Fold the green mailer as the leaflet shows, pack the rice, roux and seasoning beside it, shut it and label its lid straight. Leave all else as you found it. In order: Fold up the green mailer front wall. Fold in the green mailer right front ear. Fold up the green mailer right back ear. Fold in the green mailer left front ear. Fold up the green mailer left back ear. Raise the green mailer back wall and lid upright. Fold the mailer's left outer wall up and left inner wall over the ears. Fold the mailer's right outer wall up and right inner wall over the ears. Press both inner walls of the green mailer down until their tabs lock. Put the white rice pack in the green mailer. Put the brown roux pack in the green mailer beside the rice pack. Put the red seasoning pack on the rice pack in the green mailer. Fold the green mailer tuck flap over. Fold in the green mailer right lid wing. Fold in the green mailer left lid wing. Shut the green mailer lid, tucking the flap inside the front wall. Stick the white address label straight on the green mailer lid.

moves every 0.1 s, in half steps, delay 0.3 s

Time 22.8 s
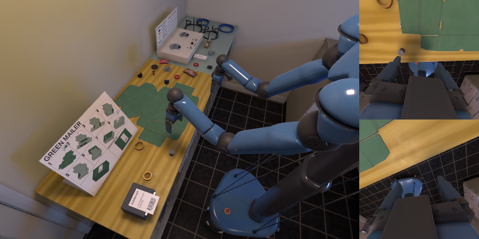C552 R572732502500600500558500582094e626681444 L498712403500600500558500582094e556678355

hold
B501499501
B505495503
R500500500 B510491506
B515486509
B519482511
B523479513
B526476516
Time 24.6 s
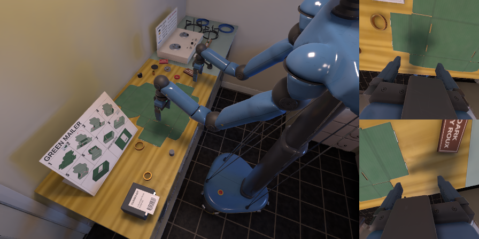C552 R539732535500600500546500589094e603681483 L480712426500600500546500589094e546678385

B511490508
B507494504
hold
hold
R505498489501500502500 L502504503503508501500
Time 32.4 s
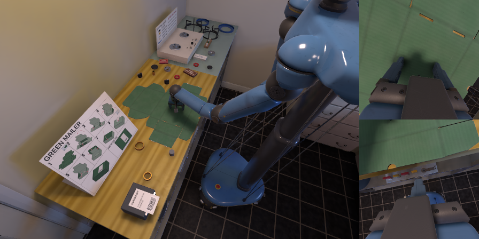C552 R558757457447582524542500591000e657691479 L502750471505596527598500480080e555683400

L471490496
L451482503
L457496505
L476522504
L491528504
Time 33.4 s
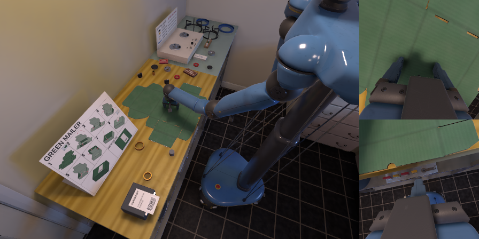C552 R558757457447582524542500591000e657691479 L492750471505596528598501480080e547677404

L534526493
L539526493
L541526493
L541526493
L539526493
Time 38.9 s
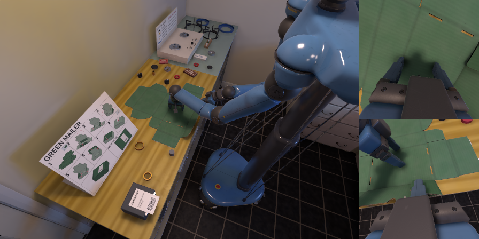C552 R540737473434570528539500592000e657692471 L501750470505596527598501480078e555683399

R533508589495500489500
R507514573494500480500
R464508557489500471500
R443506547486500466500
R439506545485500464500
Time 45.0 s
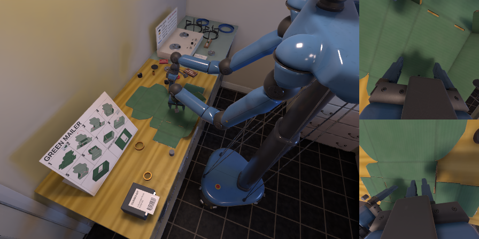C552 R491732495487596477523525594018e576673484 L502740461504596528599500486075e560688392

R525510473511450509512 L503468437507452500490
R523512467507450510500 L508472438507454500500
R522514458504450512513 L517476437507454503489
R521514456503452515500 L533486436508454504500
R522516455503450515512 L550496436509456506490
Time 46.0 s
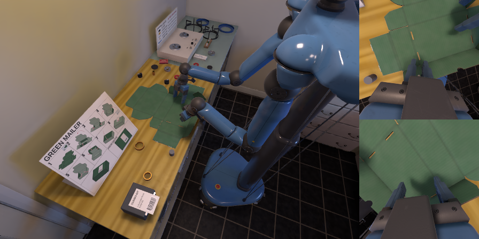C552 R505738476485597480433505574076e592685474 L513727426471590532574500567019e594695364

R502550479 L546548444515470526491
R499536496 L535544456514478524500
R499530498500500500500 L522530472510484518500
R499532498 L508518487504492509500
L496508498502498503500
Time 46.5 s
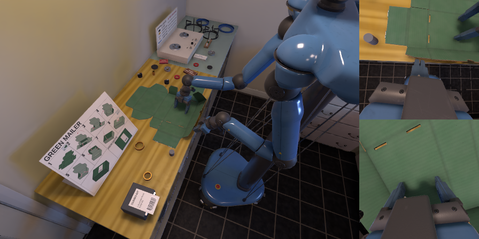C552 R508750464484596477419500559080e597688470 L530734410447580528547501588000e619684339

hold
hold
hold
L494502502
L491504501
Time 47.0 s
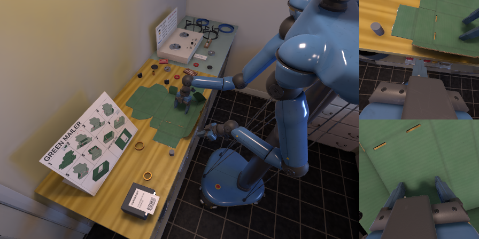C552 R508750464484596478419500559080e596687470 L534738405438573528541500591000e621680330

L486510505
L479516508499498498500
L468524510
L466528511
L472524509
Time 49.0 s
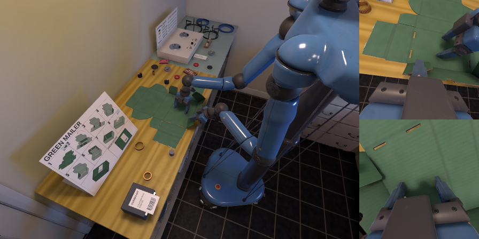C552 R508751464484596478419500559080e596687470 L524735435434570528539500592000e598692347

L438474463497500492500
L432480440497500492500
L446498418497500492500
L452512421495500489500
L442514462490500478500
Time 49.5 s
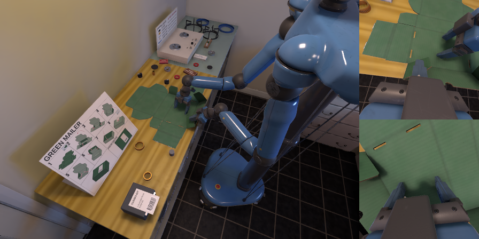C552 R508751464484596478419500559080e596687470 L521733432436571528540500592000e600692348

L428512499486500469500
L421508513483500465500
L423506515485500464500
L424506514485498464500
L423506512485498464500
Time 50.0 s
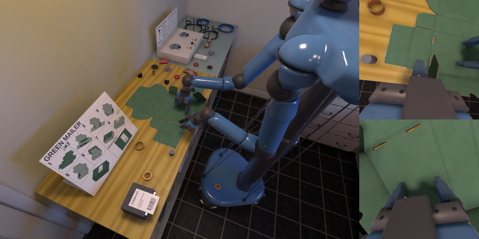C552 R508750464484596478419500559080e596687470 L506734418449583523540500592000e600694360

L413506512483500465500
L403510511487500470500
L398514510490500478500
L398524508493500486500
L407538506494500492500
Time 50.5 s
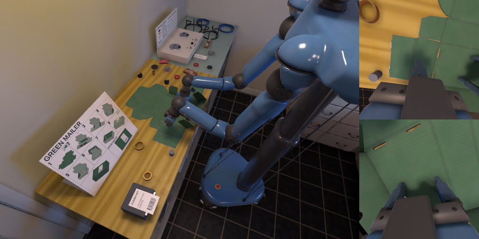C552 R508750464484596478419500559080e596687470 L485736421479597509539500592000e567692380

L427548504
L461550503497500499500
L487544502
L497526502
hold
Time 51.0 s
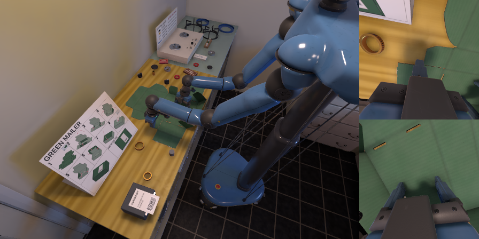C552 R508751464484596478419500559080e596687470 L461743423492600503540501592000e538678390

hold
L494506502
hold
hold
L492506503
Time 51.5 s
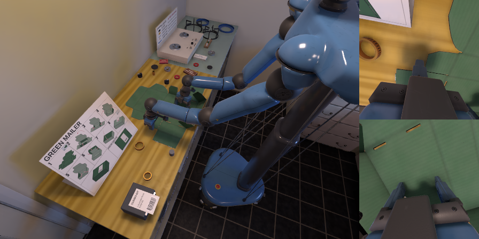C552 R508751464484596478419500559080e596687470 L461748423491600502539502592000e537677391

L488510504
hold
L491506501
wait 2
L494508502
L495512503
L495518506
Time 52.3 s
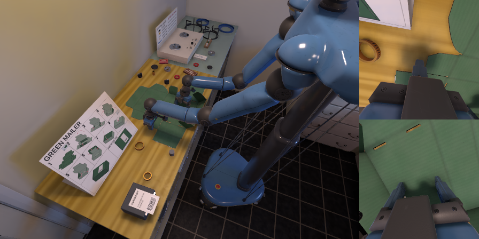C552 R508751464484596478419500559080e596687470 L460748424491600502539502592000e536676391

L495522506
L495520503
L493514505502498499500
L495510506
L497510509
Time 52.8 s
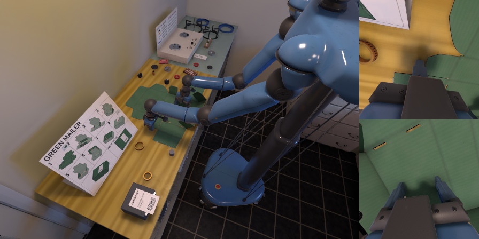C552 R508751464484596478419500559080e596687470 L460751424491600502539502592000e535675392

L497510514
L500508517
L499502516505502497500
L497496509511502495500
L495482506520500491500
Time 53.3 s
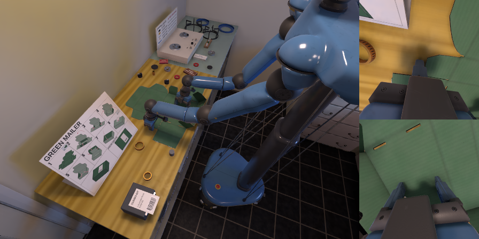C552 R508751464484596478419500559080e596687470 L460752425491600502539502592000e535674392

L496474508528502488500
L497470514532504487500
L501470519531502486500
L506470530522502490500
L511470544
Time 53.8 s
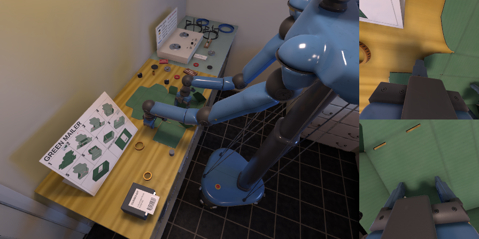C552 R508751464484596478419500559080e596687470 L461748427497599516540487591000e534675389

L517472559503500498500
L524480573
L524490573
L524502573
L522522570
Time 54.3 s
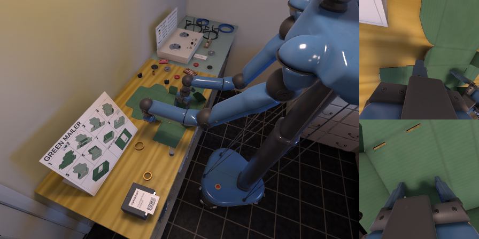C552 R508751464484596478419500559080e596687470 L464738435504595532540469586000e535676389

L520538564
L515554553
L510562542
L503554525
L498536511
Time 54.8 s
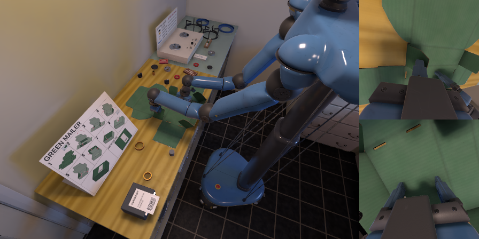C552 R508751464484596478419500559080e596687470 L473740455505595532540469586000e538675397

L494504502
L492480496497502499510
L489444491496504498507
L486420488495504496500
L488430486495504496500
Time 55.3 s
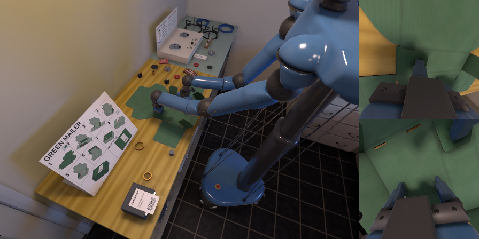C552 R508751464484596478419500559080e596687470 L475748460505595532540469586000e536672401

L488454489494502499500
L477480494494500502500
L460498499492498506495
L436506498486496512500
L421514494483494517500
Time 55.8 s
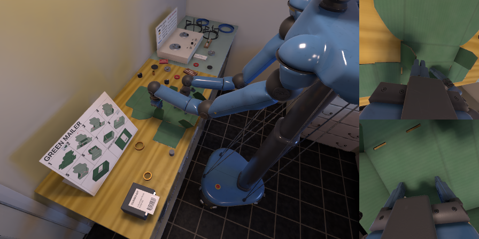C552 R508751464484596478419500559080e596687470 L473732457507596527542472586004e537673399

L426530488482492523500
L445546480485494525500
L467548481490496521500
L487542485493498515500
L502524489496498505500
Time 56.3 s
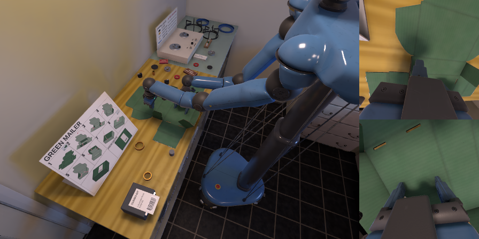C552 R508751464484596478419500559080e596687470 L458733455493599515540489591000e529664405

L510506490496500498500
L519488489495500493500
L528474488497500495500
L536472485499500498500
L542478480499500503500
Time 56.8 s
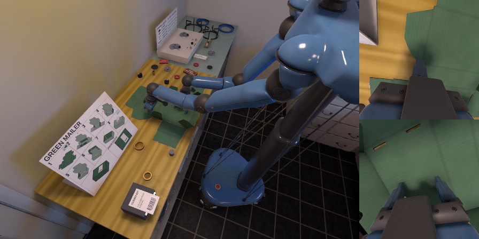C552 R508751464484596478419500559080e596687470 L457740451482598509539499592000e532668404

L550488477501500504500
L553498478502500503500
L554508477501500502500
L552516476501500502500
L549526476501500504500
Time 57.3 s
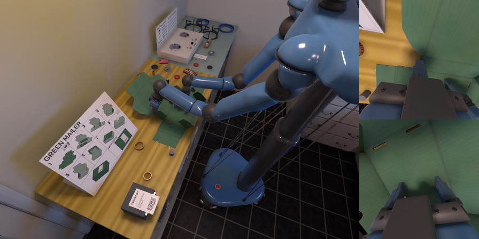C552 R508751464484596478419500559080e596687470 L467731446479597509539500592000e544679397

R499528498 L544534479501500504500
R500516500 L527536486
R502498503 L510532493500500500500
R504464509
R504428517501498502497 L496524501
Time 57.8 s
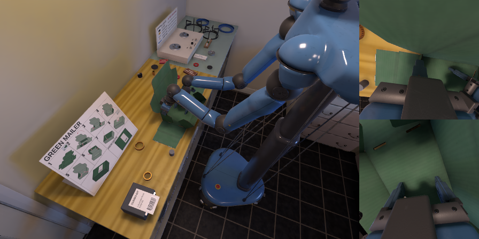C552 R508750464484596478419500559080e596687470 L482731440473596512539500592000e560689388

R514422527508498502500
R523432537517500500492
R531446544526500502500
R534456549530498501496
R542464554529496499500
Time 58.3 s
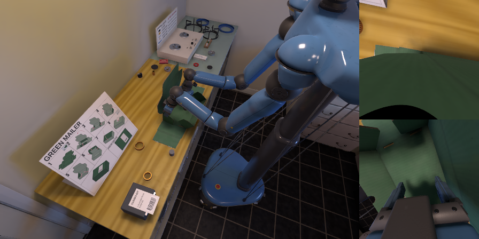C552 R511738467483597480418497558080e599689470 L484733439474596512539500592000e563690386

R552470557525492497500
R562486557517484493500
R565502552506478488500
R550508541502482489500
R531508527502488492500
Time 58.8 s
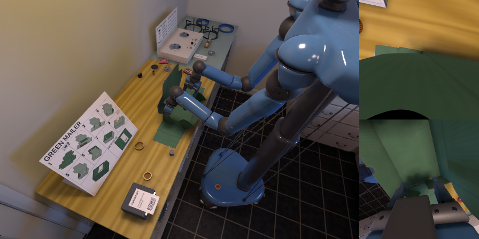C552 R523725480482598504416483552069e609692469 L484733439474596511539500592000e563690386

R512506514501494494500
hold
hold
hold
hold
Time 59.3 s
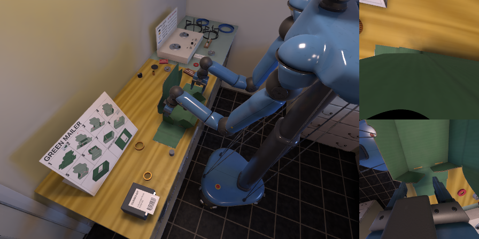C552 R536725489488599505409487539069e616693470 L484733439474596511539500592000e563690386

hold
R493504500
hold
R494504502
hold
hold
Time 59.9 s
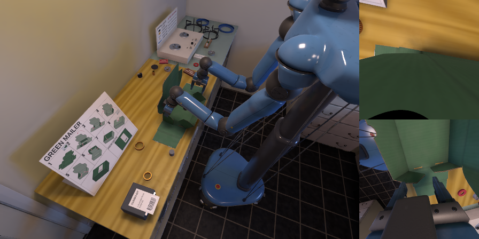C552 R536726489489599505409488539069e616693470 L484733439474596511539500592000e563690386

R494512499499500498500
R491522497
R484524501498500497500
R479520508497500492500
R472518512497500492500
R467522516497500492500
R467526516495500493500
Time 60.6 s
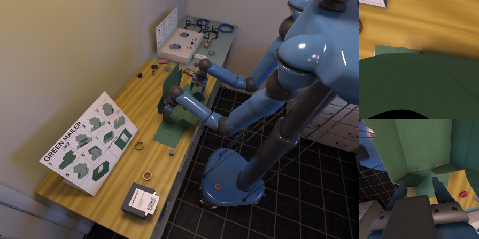C552 R535728489490599504409489539069e615693470 L484733439474596511539500592000e563690386

R469528514497500495500
R470532513498500494500
R472534512498500494500
R478536510
R483538507499502498500 L491520504
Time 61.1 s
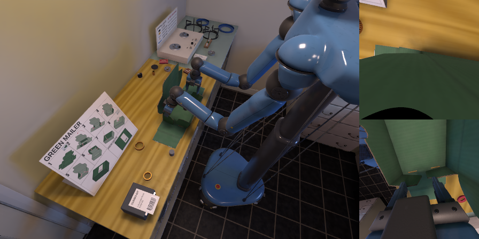C552 R527730492496600501408496540068e604690473 L484733439474596512539500592000e563690386

R492536503 L491510504
R500532500499500498500 L490500500500500500500
R503532501499500498503 L490488475499500496500
L490480446496500491500
L488496423494500487500
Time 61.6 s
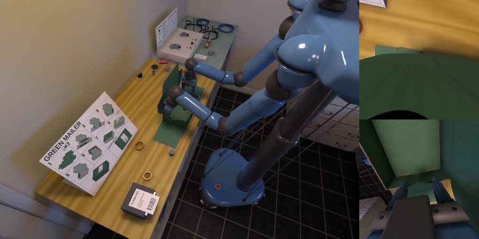C552 R522734494499600500408499540066e598688475 L484733439474596511539500592000e563690387

L484518411494502485500
L483528405493500483500
L483530405491500484500
L482530408491500484500
L482532410491500484500
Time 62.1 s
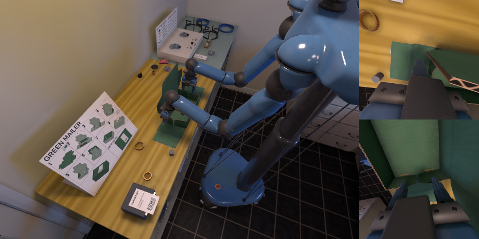C552 R521734494498600501408498540066e598688475 L482731422482598508540499592000e561690382

L481544420491500487500
L483554437490500490500
L489552466
L493542493
L495526503499500498500
